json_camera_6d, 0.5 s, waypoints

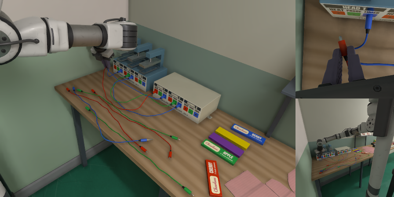R -226 -183 1177, 10 59 80, 89 31 -34, 10. Base. Camera 631, 6 -81 -58
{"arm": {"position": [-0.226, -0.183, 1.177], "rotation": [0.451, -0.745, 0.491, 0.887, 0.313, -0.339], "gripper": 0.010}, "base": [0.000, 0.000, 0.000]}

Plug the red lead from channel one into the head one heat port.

{"arm": {"position": [-0.221, -0.191, 1.216], "rotation": [0.684, -0.636, 0.357, 0.704, 0.448, -0.550], "gripper": 0.000}, "base": [0.000, 0.000, 0.000]}
